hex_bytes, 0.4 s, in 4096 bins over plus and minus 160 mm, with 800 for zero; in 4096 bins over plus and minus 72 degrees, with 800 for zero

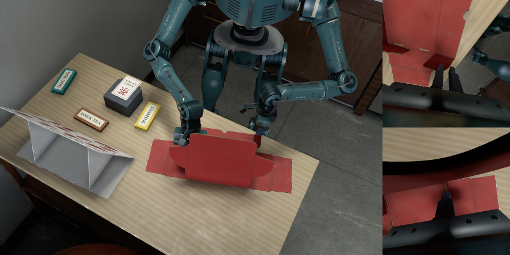R 4 1232 722, -5 94 -34, -99 -1 13, 0. L 270 1216 841, -2 100 -1, 18 1 98, 13. Base. Camera 1314, 1 82 57, 100 -1 0

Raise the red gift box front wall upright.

800800800800800800FFF804758810800800800E07800800800
